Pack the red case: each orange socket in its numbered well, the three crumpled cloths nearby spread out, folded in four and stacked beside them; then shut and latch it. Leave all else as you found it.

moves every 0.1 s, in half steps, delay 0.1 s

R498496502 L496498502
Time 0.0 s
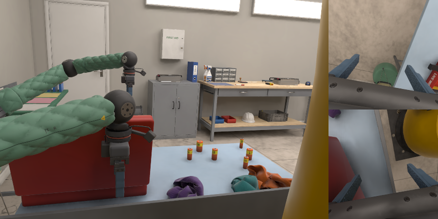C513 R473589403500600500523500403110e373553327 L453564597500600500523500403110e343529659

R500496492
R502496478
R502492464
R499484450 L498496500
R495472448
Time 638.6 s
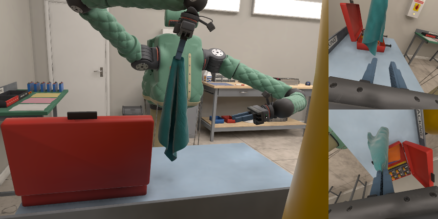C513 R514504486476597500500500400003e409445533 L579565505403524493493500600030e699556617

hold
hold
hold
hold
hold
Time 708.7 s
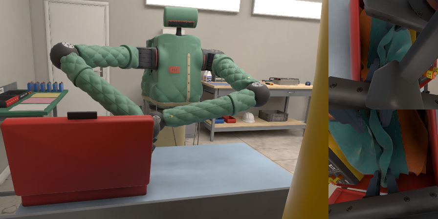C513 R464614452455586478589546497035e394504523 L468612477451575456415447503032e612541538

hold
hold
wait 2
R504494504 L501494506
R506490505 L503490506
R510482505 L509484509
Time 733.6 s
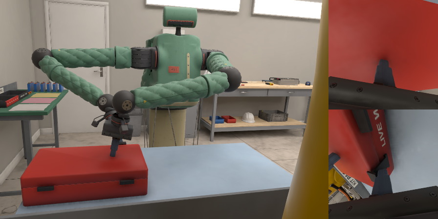C513 R458602508540578453483557580000e337512595 L455598472480598500403480489000e576524532

R503496494
hold
hold
R500496502
R497496510
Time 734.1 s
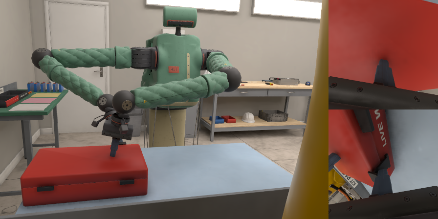C513 R458602507540579453483557580000e337512595 L455598472480598500403480489000e576524532

R488498523
R473500534498500502500
R449502534498502504500
R427500528497504506500
R410500518497504506500
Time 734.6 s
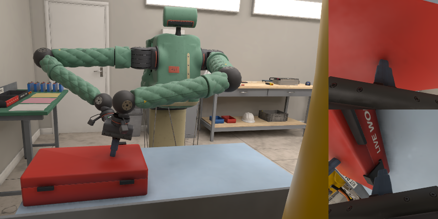C513 R444603514537579451482558579000e332511610 L455598472480598500403480489000e576524532

R403502510497504508500e487498583
R400504501495506508500e489498575
R400506497495506508500e492496566
R394508495495506508500e495490558
R394508495495506508500e497492552
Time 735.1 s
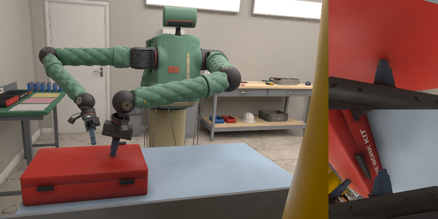C513 R419605514530579446482560578000e329509633 L455598472480598500403480489000e576524532

R398508495495506508500
R404510496497506508500
R418512493497504506500
R434514492
R452512494500502502500e498498496
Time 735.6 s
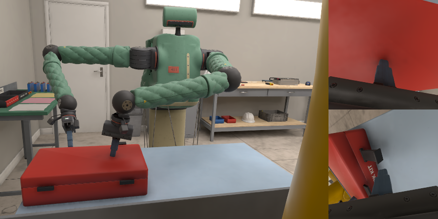C513 R394608512524579443482561577000e329506642 L455598472480598500403480489000e576524532

R472508496
R488502499
R498500502
hold
hold
hold
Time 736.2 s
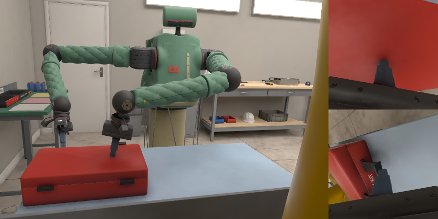C513 R390610511523579443483561578000e329506643 L455598472480598500403480489000e576524532

hold
hold
R504498500
hold
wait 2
R502504502
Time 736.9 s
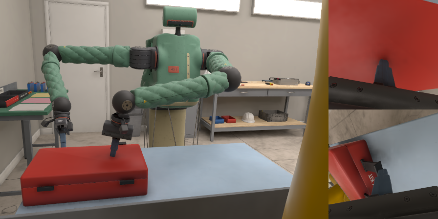C513 R391610511523579443483561578000e329506642 L455598472480598500403480489000e576524532

R502514500
R502524498
R504530498
R502530496
R503526492
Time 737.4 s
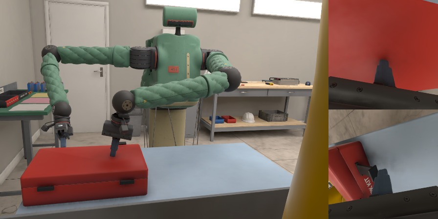C513 R391617510523579443483561578000e329507637 L455598472480598500403480489000e576524532

R505518488
R505510486
R505498486
R505490488
R504482496
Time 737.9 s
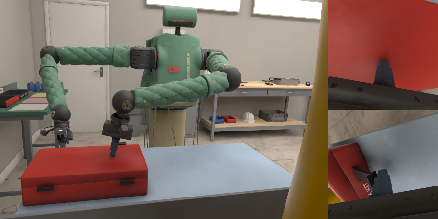C513 R392620506523579443483561578000e329508632 L455598472480598500403480489000e576524532

R502472500
R502466496500500500500
R505462492e500502498
R505464488
R505466484
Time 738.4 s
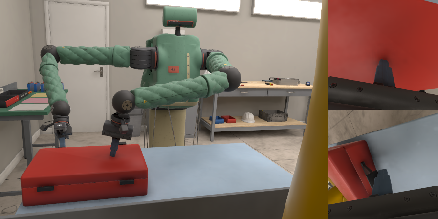C513 R392612505523579444482560578000e329508635 L455598472480598500403480489000e576524532

R506470482
R506470482
R508472481
R508474479
R508480481
